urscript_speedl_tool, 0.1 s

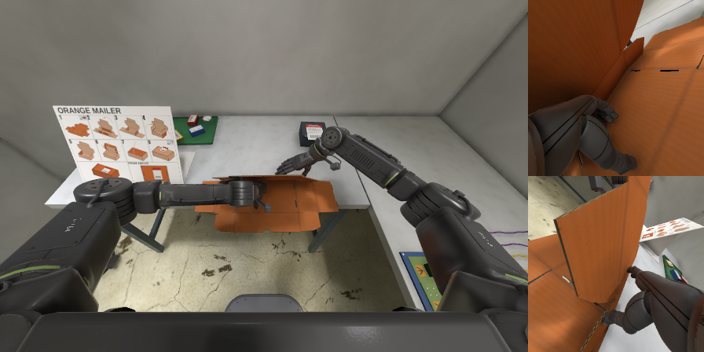R 138 535 420, 8 100 1, -100 8 1, 81, tips 14 24 104, 22 122 79, 4 129 85, -15 121 82, -33 103 71. L -14 583 353, 1 100 2, -38 2 -93, 62, tips 12 -1 104, 18 -76 105, 4 -75 105, -11 -76 102, -23 -77 91. Base. Head 0 52. Camera 1450, 0 78 62, 100 0 0

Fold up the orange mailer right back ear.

speedl(in_tool([0.000, 0.000, 0.000, 0.00, 0.00, 0.00]), a=5) # right
rq_move(0) # right
set_thumb([0.000, 0.000, 0.000]) # right
set_index([0.000, 0.000, 0.000]) # right
set_middle([0.000, 0.000, 0.000]) # right
set_ring([0.000, 0.000, 0.000]) # right
set_little([0.000, 0.000, 0.000]) # right
speedl(in_tool([0.000, 0.000, 0.000, 0.00, 0.00, 0.00]), a=5) # left
rq_move(108) # left
set_thumb([0.001, -0.011, 0.004]) # left
set_index([0.000, 0.000, 0.000]) # left
set_middle([0.000, 0.000, 0.000]) # left
set_ring([0.000, 0.000, 0.000]) # left
set_little([0.000, 0.000, 0.000]) # left
set_base([0.000, 0.000, 0.00])
set_head([0.00, 0.00])
